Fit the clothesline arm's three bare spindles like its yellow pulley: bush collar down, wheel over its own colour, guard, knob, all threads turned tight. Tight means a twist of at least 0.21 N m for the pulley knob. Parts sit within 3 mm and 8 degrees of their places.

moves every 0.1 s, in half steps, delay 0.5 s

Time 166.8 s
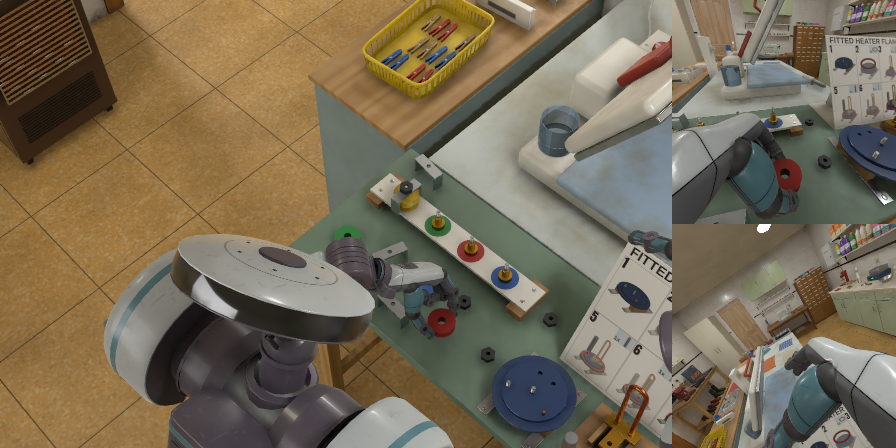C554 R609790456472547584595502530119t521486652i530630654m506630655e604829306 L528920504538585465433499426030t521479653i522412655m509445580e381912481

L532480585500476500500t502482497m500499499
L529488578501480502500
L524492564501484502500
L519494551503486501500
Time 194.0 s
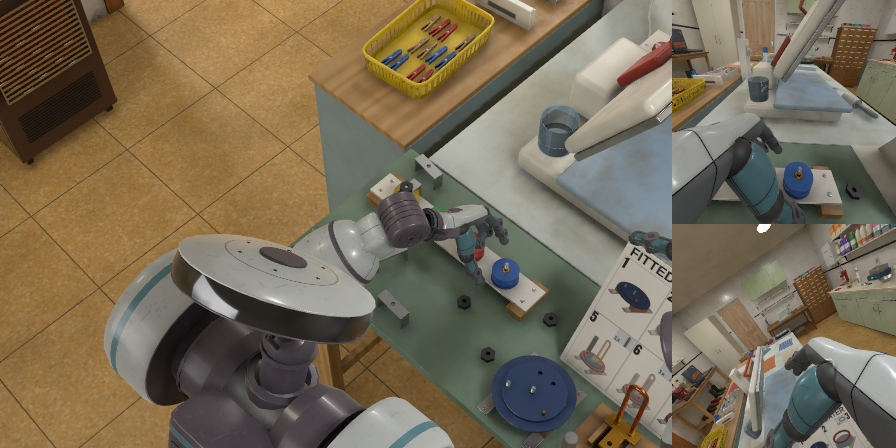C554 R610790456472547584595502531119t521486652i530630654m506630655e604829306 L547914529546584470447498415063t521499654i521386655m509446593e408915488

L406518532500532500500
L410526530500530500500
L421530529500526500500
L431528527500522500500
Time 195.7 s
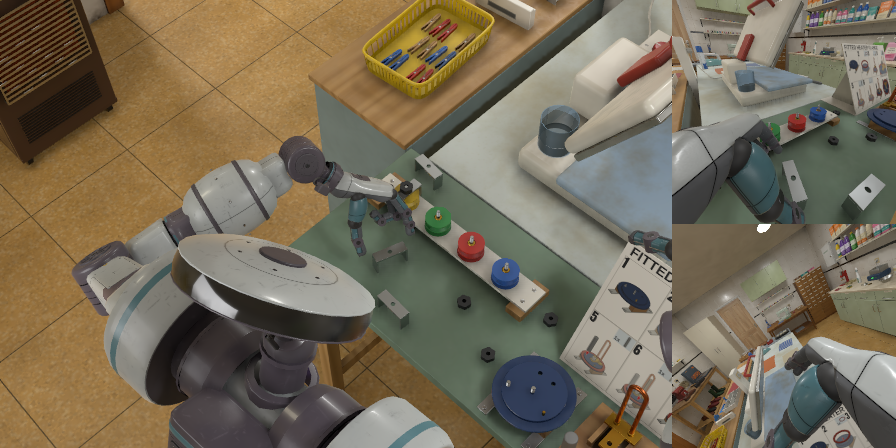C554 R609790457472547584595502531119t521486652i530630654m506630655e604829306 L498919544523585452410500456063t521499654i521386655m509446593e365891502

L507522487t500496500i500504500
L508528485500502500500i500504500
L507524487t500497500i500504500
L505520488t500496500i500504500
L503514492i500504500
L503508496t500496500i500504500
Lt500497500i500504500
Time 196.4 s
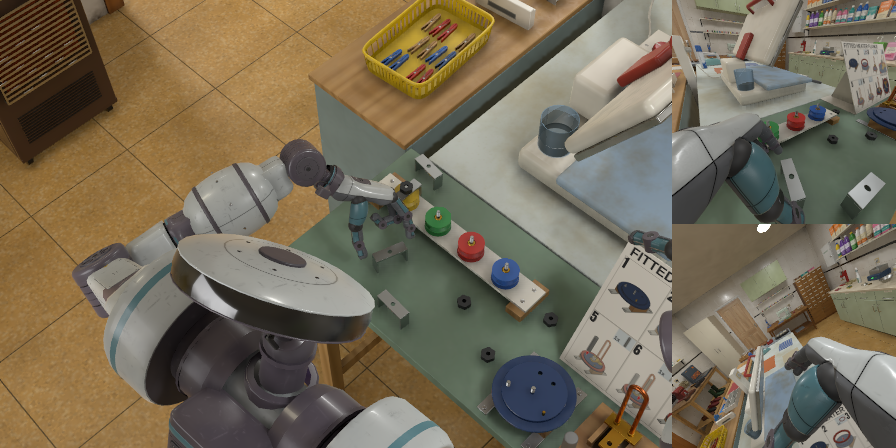C554 R609790457472547584595502531119t521486652i530630654m506630655e604829306 L499922543523585452410500456059t521496654i521389655m509446593e366892500

L500500500t500496500i500504500
Li500504500
Lt500496500i500499500
Lt500501500i500500499
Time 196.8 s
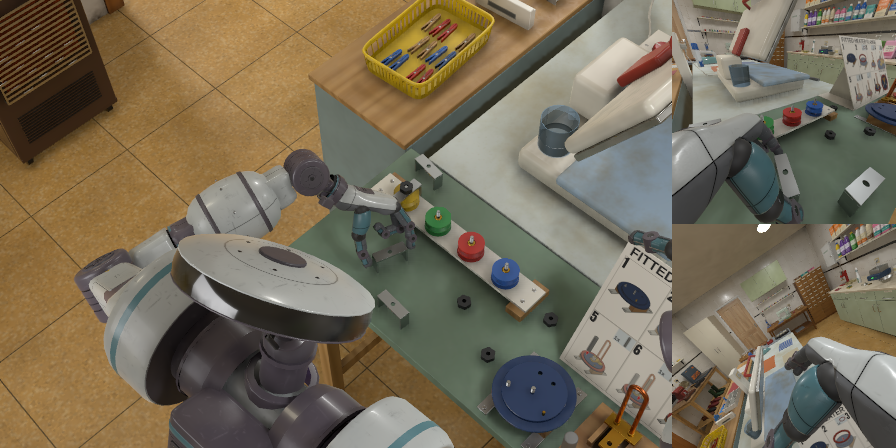C554 R609790457472547584595502531119t521486652i530630654m506630655e604829306 L500926541523585452410500457053t522492654i521393655m509446593e367893499

Lt500495500i501507500m500500499
Lt500488499i501514499m500500496
Lt501482499i502518499
Lm500500496
L500496500t501480498i502519498m500500496
L500480500500498500500m500500496
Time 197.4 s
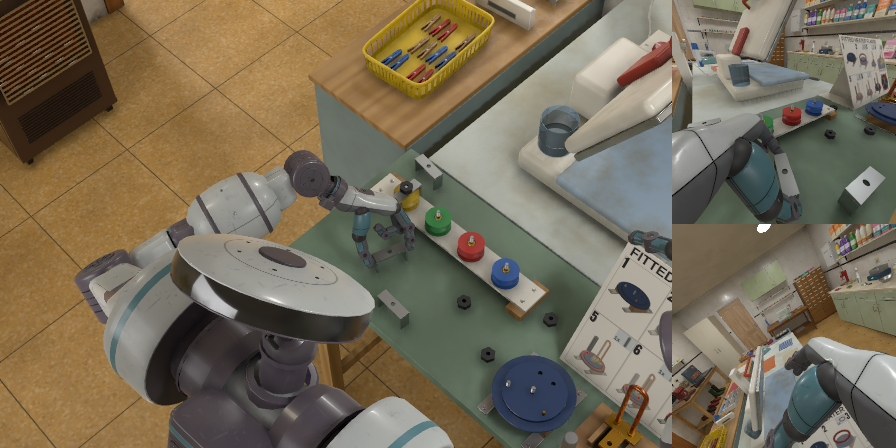C554 R609790456472547584595502531119t521486652i530630654m506630655e604829306 L500927541523585452410500457047t522489654i521397654m509446592e367893499

L501460502m500500496e497496504
L507440505500494500500t502481498m500500496e501492511
L517428511499490498500
L536424526499484498500m500500496
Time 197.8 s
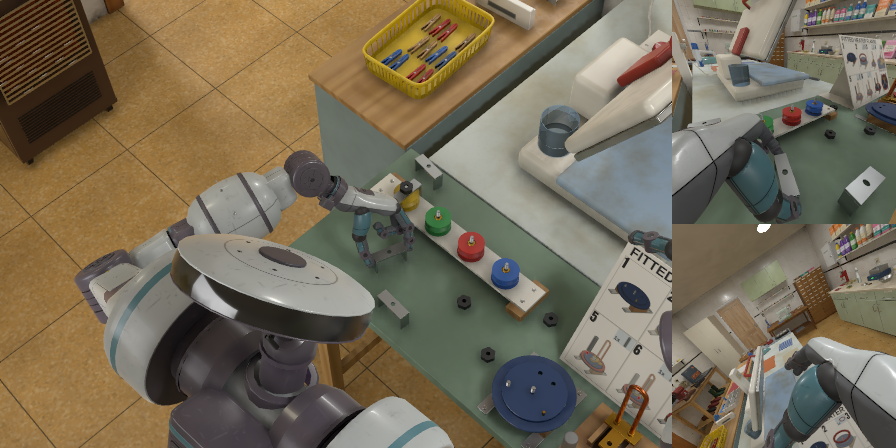C554 R609790457472547584595502531119t521486652i530630654m506630655e604829306 L500926541523585452410500457044t521487653i522399655m509446587e367893499

L555432541500478500500
L569448552500476500500
L576468556499476498500m500498498
L573494550501478497500
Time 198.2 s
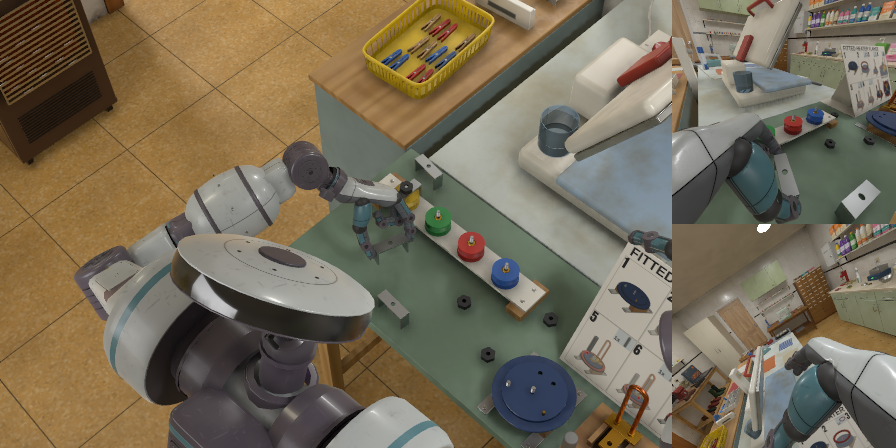C554 R609790456472547584595502531119t521486652i530630654m506630655e604828306 L502915542525585453412500453044t521487653i521399654m509446582e367892501

L562516542502480499500
L541534528502484499500
L522542516502488499500
L507542505502492499500
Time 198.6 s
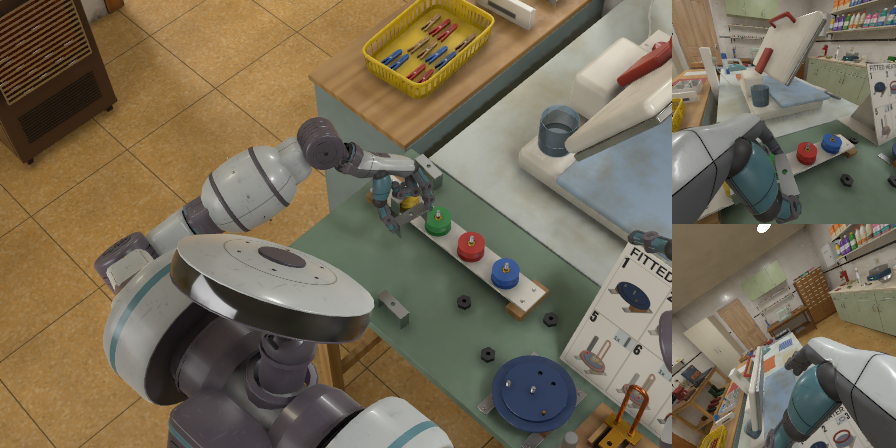C554 R609790457472547584595502530119t521486652i530630654m506630655e604829306 L516903552533584457421500439044t521487653i521399654m509445579e380893509

L502532499
L500516500500498500500
L498506501500498500500
hold
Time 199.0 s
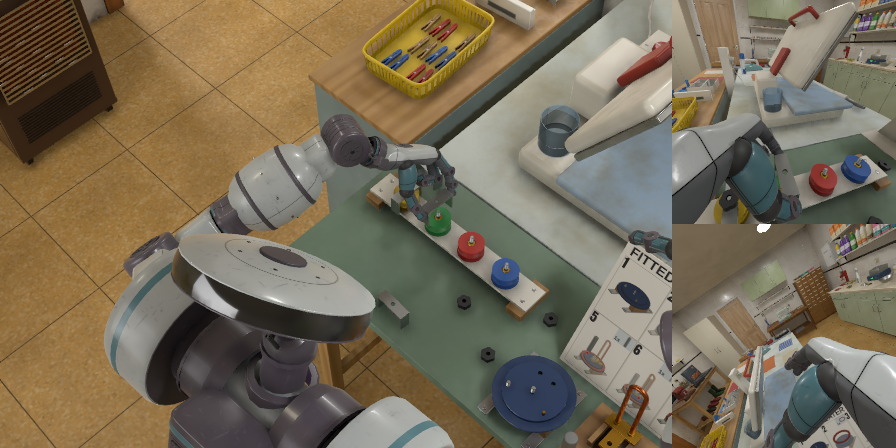C554 R610790457472547584595502530119t521486652i530630654m506630655e604829306 L525909559538584462429500430045t522487653i521399654m509444578e389897509

hold
hold
hold
hold
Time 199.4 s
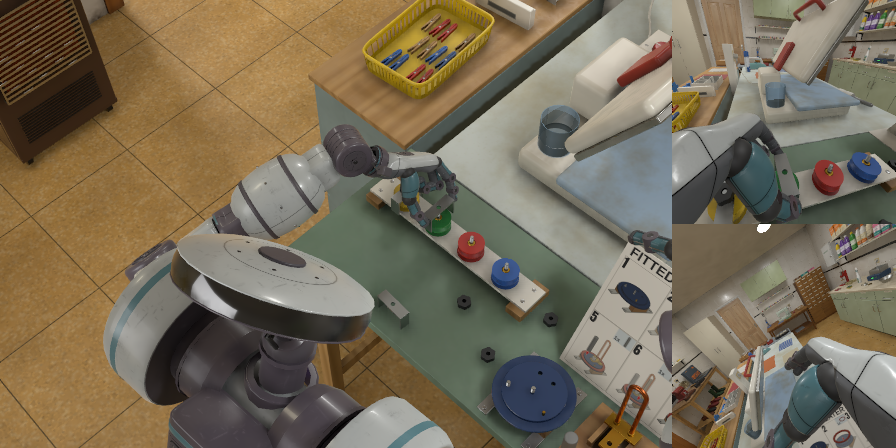C554 R609790457472547584595502531119t521486652i530630654m506630655e604828306 L526913560539584463430501428045t522487653i521399654m509444578e389898507

L502500499
L502502499501500502500
L502506499
L500508500
L500510500
L500510500
L500512500
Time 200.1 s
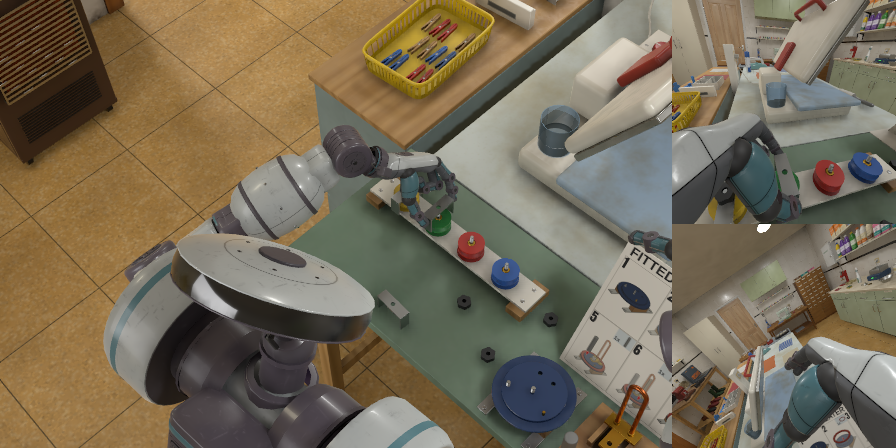C554 R609790457472547584595502531119t521486652i530630654m506630655e604828306 L526914559539584463430501428045t522487653i521399654m509444578e389898507

L500512500
L500510500
L500510500
L500510500
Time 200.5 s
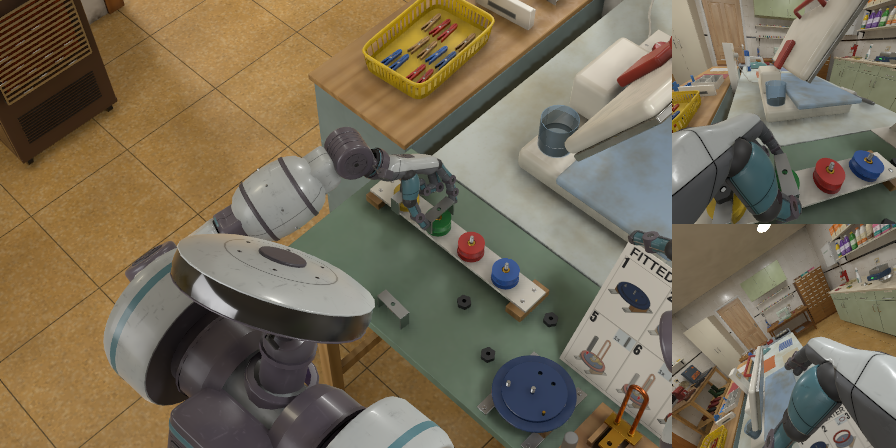C554 R609790457472547584595502531119t521486652i530630654m506630655e604828306 L526916559539584463430501428045t522487653i521399654m509444578e389899506

L500512500
L500512500
L500512500
L500498500
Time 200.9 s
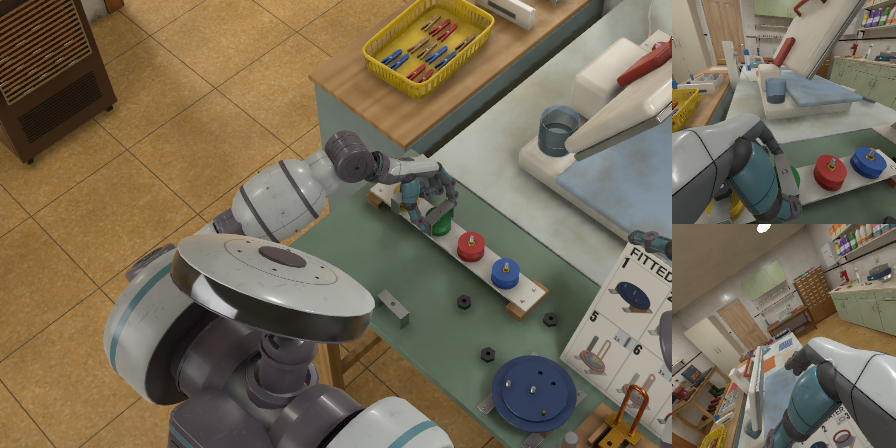C554 R609790457472547584595502531119t521486652i530630654m506630655e604828306 L526918559539584463430501428045t522487653i521399654m509444578e389900505

hold
hold
L500500500
hold
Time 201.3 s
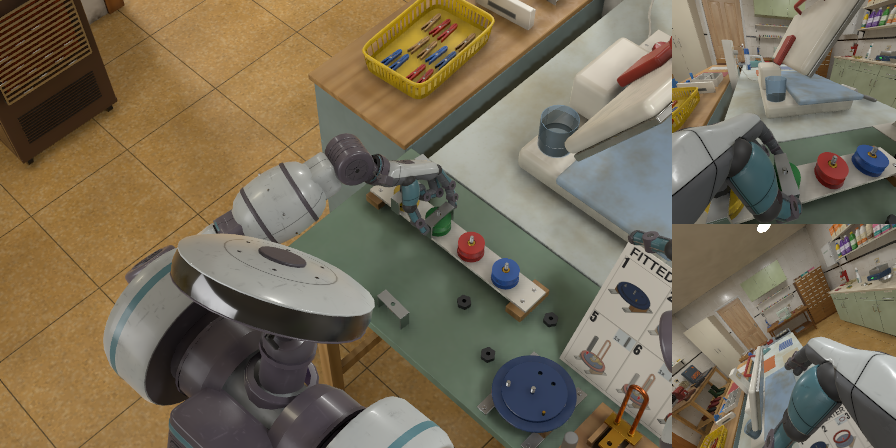C554 R609790456472547584595502531119t521486652i530630654m506630655e604828306 L526920559539584463430501428045t522487653i521399654m509444578e389900505

hold
L500494500
L500490500
hold
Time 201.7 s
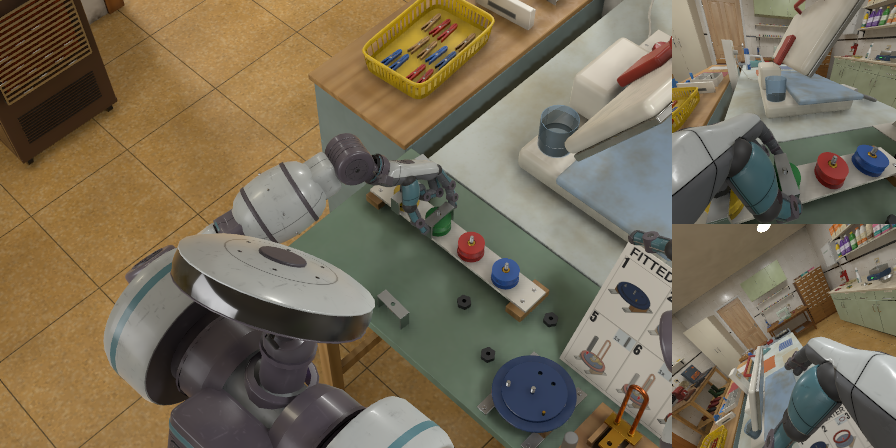C554 R609790457472547584595502531119t521486652i530630654m506630655e604829306 L526920559539584463430501428045t522487653i521399654m509444578e389900505

hold
hold
hold
hold
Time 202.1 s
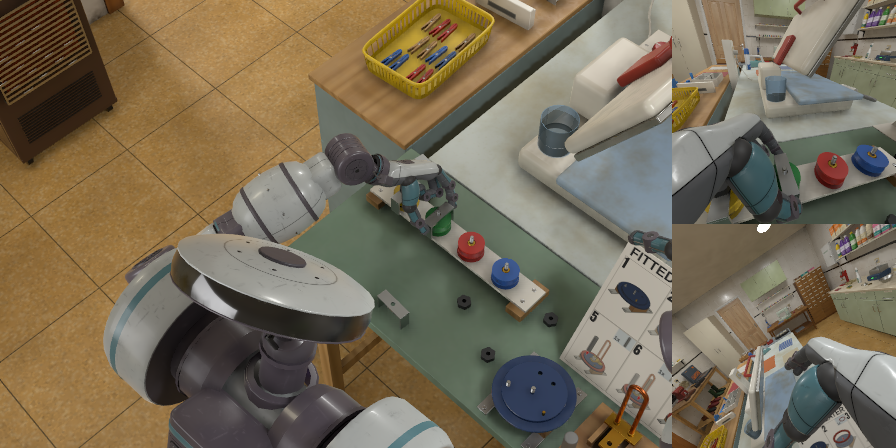C554 R609790457472547584595502531119t521486652i530630654m506630655e604829306 L526919559539584463430501428045t522487653i521399654m509444578e389900505

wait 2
L498502501501502502500
L498506501
L500508500
L500510500
L500510500
L499508498
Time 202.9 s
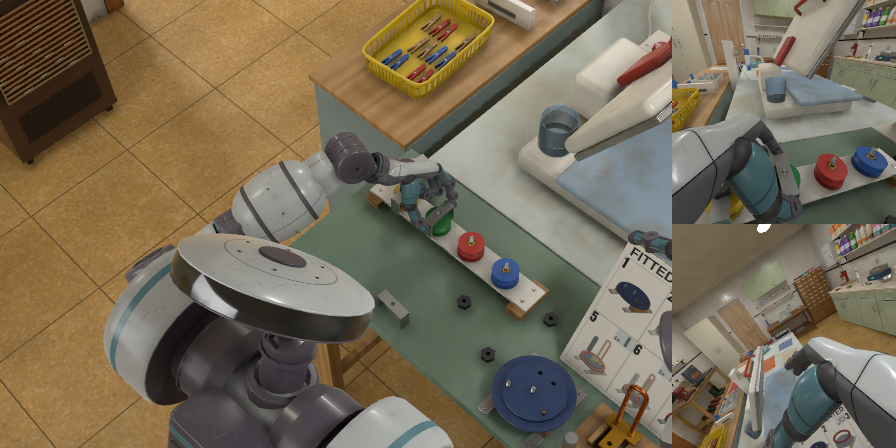C554 R609790457472547584595502531119t521486652i530630654m506630655e604829306 L526919559539585463430501429045t522487653i521399654m509444578e389899506

hold
hold
Lt500482498i502518498
Lt500492500i501509500
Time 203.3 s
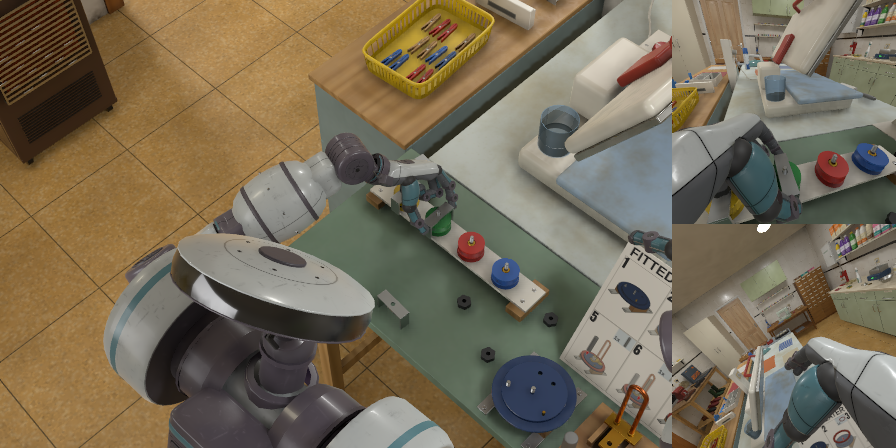C554 R609790457472547584595502531119t521486652i530630654m506630655e604828306 L526921560538585463430500429045t522487653i521399654m509444578e389900505

Lt500501500i500500501
L500500500i500499500
hold
L502498499t500501500i500500499
Lt500501500i500499500
L500496500t500505500i500495500m500500502
L499494503t500508500i500490500m500501507
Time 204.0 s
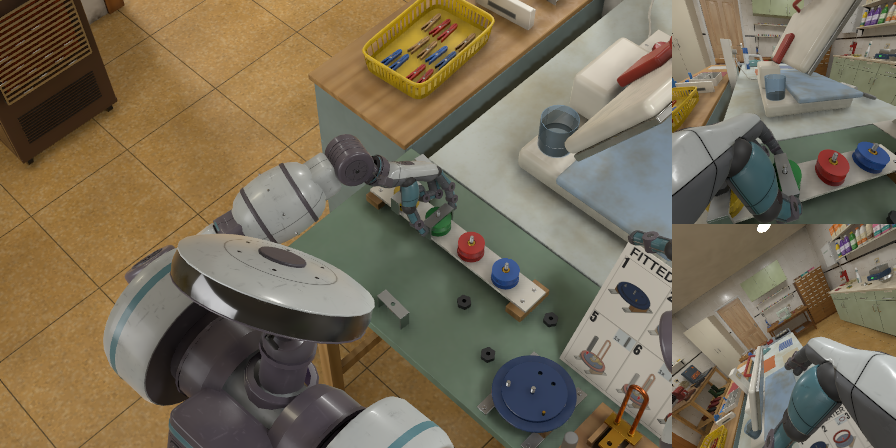C554 R609790456472547584595502531119t521486652i530630654m506630655e604829306 L525921559538585463430501429048t522489653i521397655m509444578e389900505

L496480506500498500500t499510500i500489500m500502509
L492468511500494500500t499506500i500493500m500502509
L490470516499486498500m500500507
L490482521499476498500m500500505
L491488522499470498500
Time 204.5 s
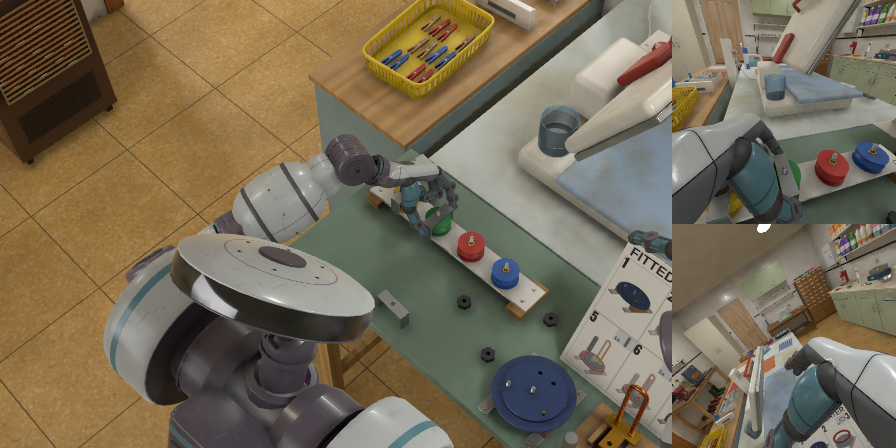C554 R609790456472547584595502531119t521486652i530630654m506630655e604829306 L526920559538585463430500429055t522493653i521392655m509444581e389900505

L490488525501466497500m500500502
L490490525501462497500
L491492527500462500500
L491492527500462500500
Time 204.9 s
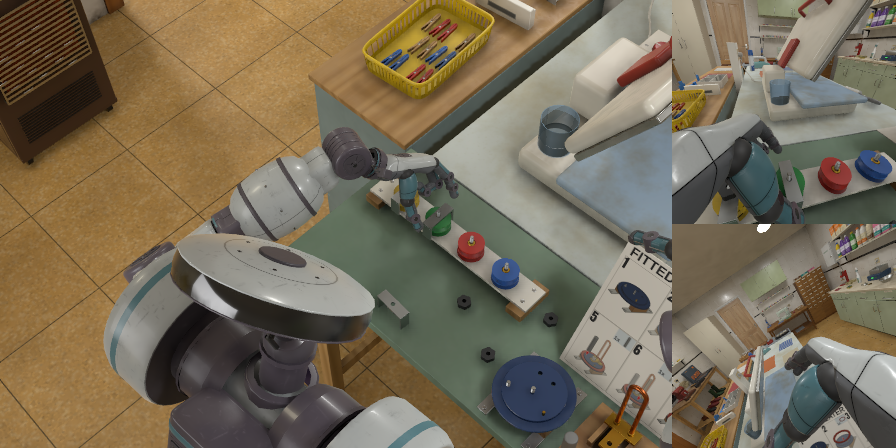C554 R609790457472547584595502531119t521486652i530630654m506630655e604829306 L524915562541584466435501424063t521499653i521385655m509446590e388899505

L491494527502462499500
L490496525502462499500
L493498526499464498500
L493502526499464498500
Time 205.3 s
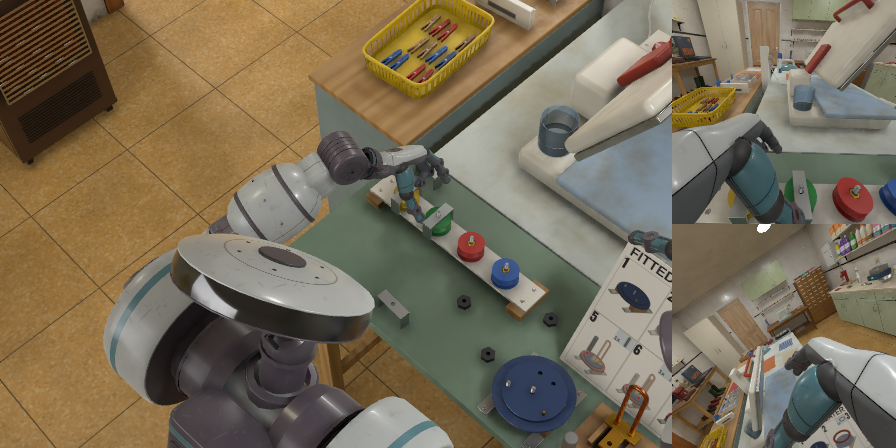C554 R609790457472547584595502531119t521486652i530630654m506630655e604829306 L522913568550584477457501410063t521499653i521385655m509446593e390904500

L493506526500462500500
L494508523500462500500
L495510525502462499500
L495512525502462499500e550520474
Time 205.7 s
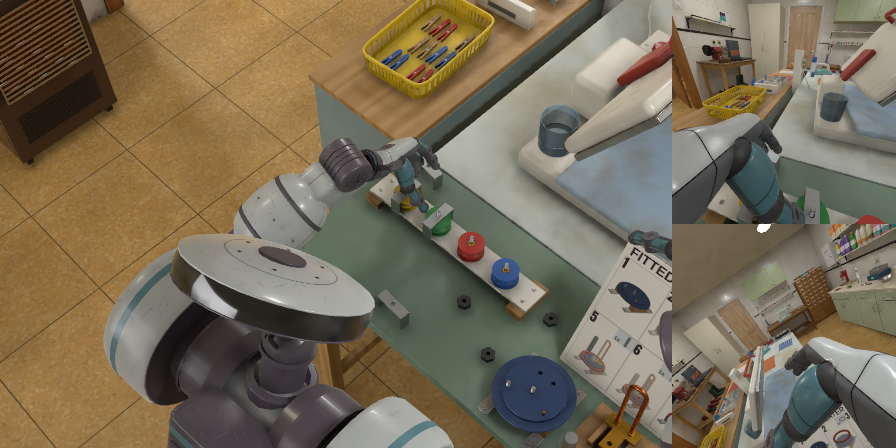C554 R609790456472547584595502531119t521486652i530630654m506630655e604829306 L520911575556583493486501401063t521499653i521385655m509446593e396910493

L495514525500462500500e552516478
L495516525500462500500e554514479
L497518524500464500500
L496518522500466500500
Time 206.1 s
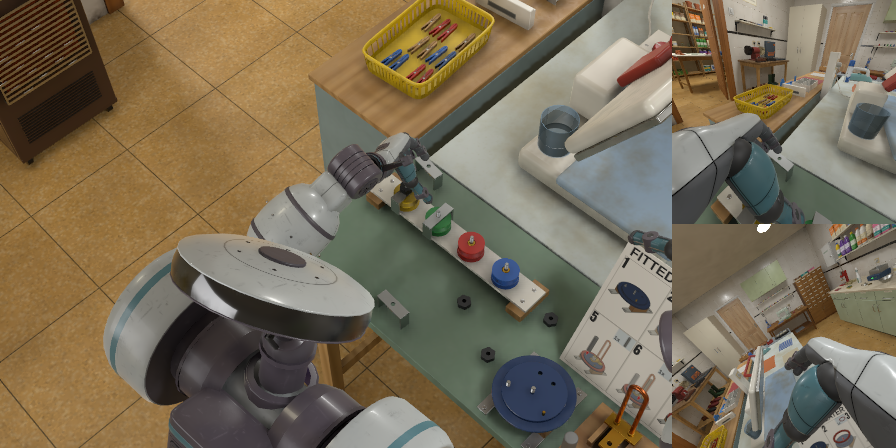C554 R609790457472547584595502530119t521486652i530630654m506630655e604828306 L519912581557582506510501401063t521499653i521385655m509446593e406916487

L497514520500470500500
L497512517500474500500
L498510514501480502500
L504514512501488502500
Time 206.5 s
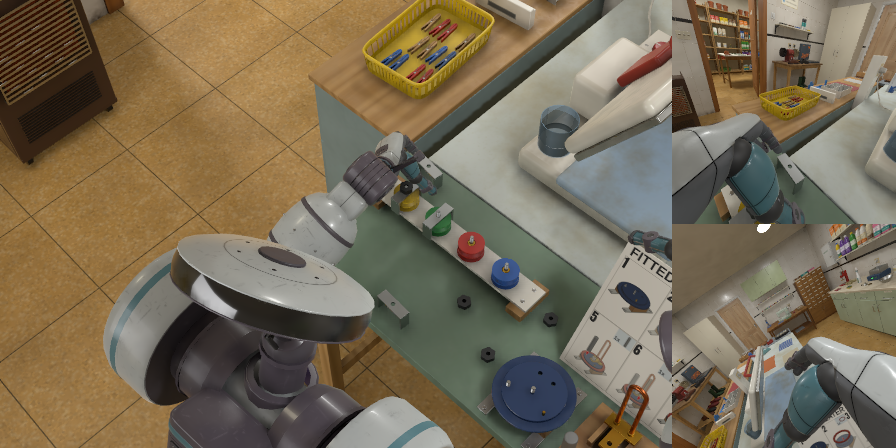C554 R609790457472547584595502530119t521486652i530630654m506630655e604828306 L517915587554581522537500407063t521499653i521385655m509446593e417919482

L509516509500494500500
L507512505500496500500
hold
hold
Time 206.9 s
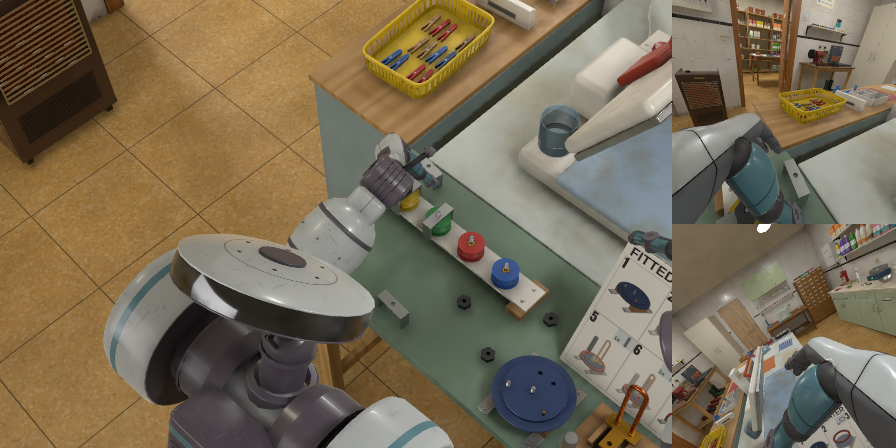C554 R609790456472547584595502530119t521486652i530630654m506630655e604828306 L516918591549581532555499417063t521499653i521385655m509446593e425920480

hold
hold
hold
hold
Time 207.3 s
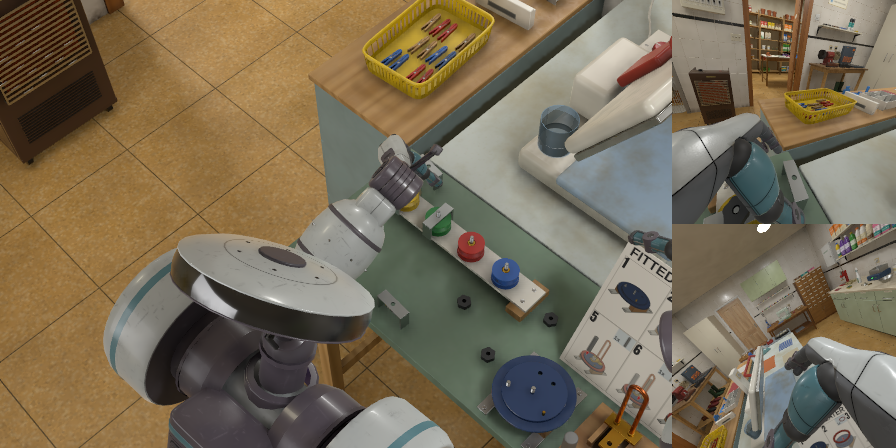C554 R609790457472547584595502530119t521486652i530630654m506630655e604828306 L517921593547581534559500419063t521499653i521385655m509446593e428920479

L505510506t500497500i500504500
L512520510t500495500i500505500
L515524512i500505500e504498507
L514524511t500495500i500505500
L511520508t500495500i500505500
L509514504t500495500i500505500
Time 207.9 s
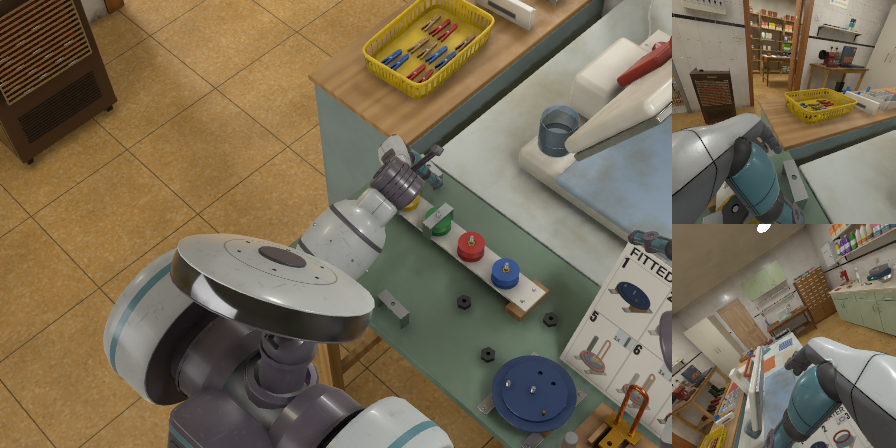C554 R609790456472547584595502531119t521486652i530630654m506630655e604828306 L518921594547581534559500419063t521499653i521386655m509446593e428920479

Lt500496500i500505500
Lt500496500i500505500
Lt500496500i500505500
Lt500501500i500499500
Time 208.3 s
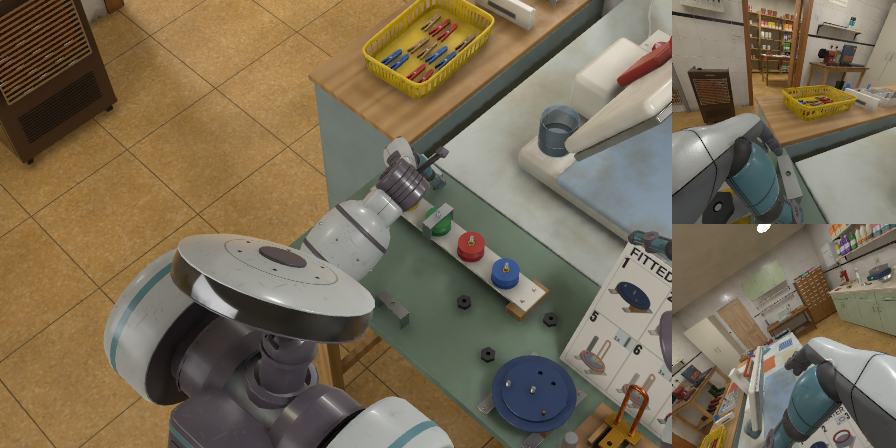C554 R609790457472547584595502530119t521486652i530630654m506630655e604829306 L521926596547581534559500419053t521493653i521393655m509446593e430919480

Lt501494500i501506500m500500499
Lt501487499i502513499m500501496
Lt501481499i502519499
Lm500500496
Lt501481498i502519498m500500496
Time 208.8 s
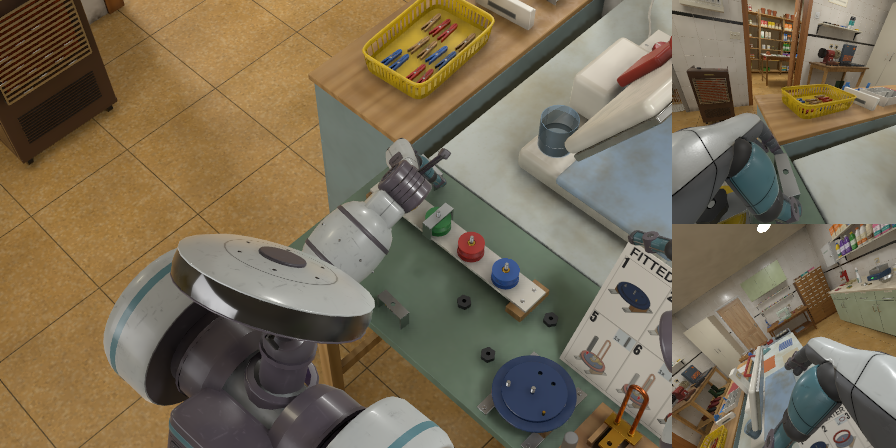C554 R609790457472547584595502531119t521486652i530630654m506630655e604829306 L521927596547581534559500419047t521489653i521397655m509446593e430919480

Lm500500496
L500496500m500500496
L500480500m500500496
L502460499500504500500
L505450488500512500500m500500496
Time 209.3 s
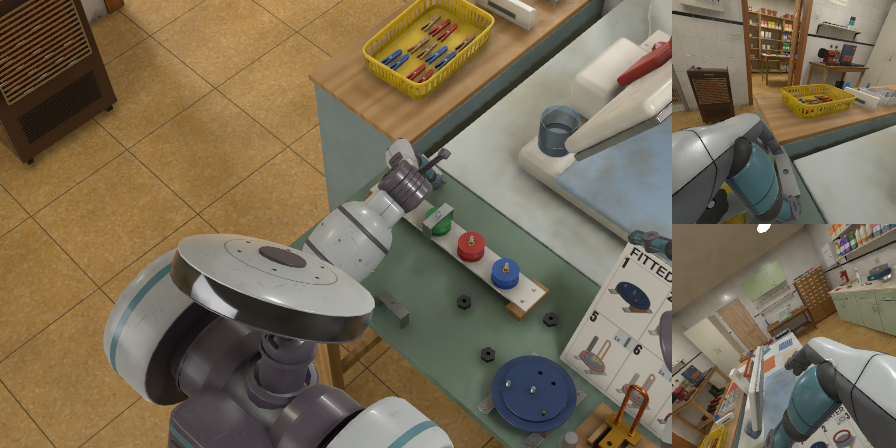C554 R609790457472547584595502531119t521486652i530630654m506630655e604829306 L521927596547581535559500419044t521487653i522399655m509446588e430919480

L508448476500520500500e476494515
L511458465500528500500
L515466459500534500500m500498498
L516472456500538500500
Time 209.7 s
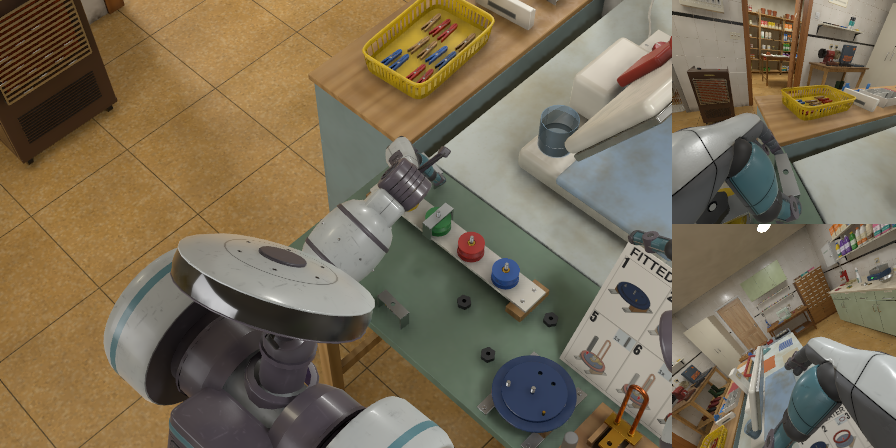C554 R609790457472547584595502531119t521486652i530630654m506630655e604829306 L521923596548581534558500419044t521487653i522400655m509446583e431919481

L516470456500540500500
L516472456499540498500
L517474455499538498500e456488523
L517478455499538498500
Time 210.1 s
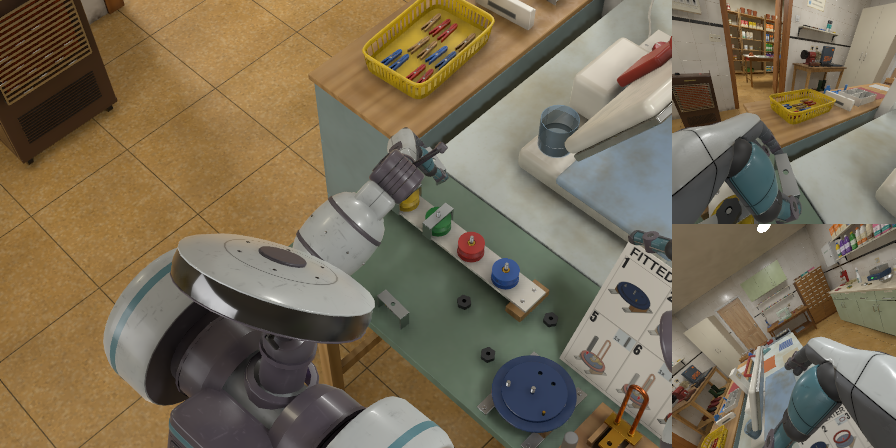C554 R609790457472547584595502531119t521486652i530630654m506630655e604828306 L524914589553581525542500409044t521487653i522400655m509446579e424918484

L517482455499538498500
L517488455497538499500
L519494454497540499500
L519498454499540498500
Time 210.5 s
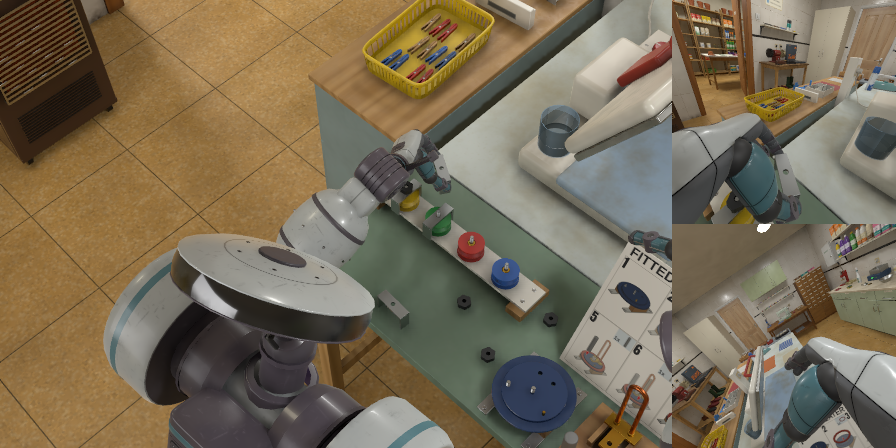C554 R609790457472547584595502531119t521486652i530630654m506630655e604828306 L528908579557581509515501401045t521487653i522400655m509444578e415916487

L519502454499538498500
L521506453499538498500
L521510453499538498500
L521516453499538498500
